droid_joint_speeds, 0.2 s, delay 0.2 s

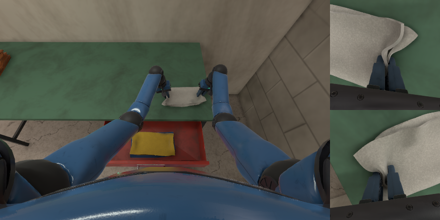R joints 8 37 58 16 -96 -7, 640 -239 846, 1 27 -96, 0 96 27, 15. L joints -17 39 55 15 -88 19, 632 -13 847, 1 -27 -96, -2 96 -27, 9. Torso joints 677. Base. Head 0 60. Camera 96 0 1586, 50 0 -87, 0 -100 0

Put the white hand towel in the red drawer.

[0.04, -0.07, 0.33, 0.11, -0.21, 0.00, 0.92, 0.03, -0.15, 0.46, 0.06, -0.15, 0.07, 0.94, 0.000, 0.000, 0.000, 0.00, 0.00, 0.00]
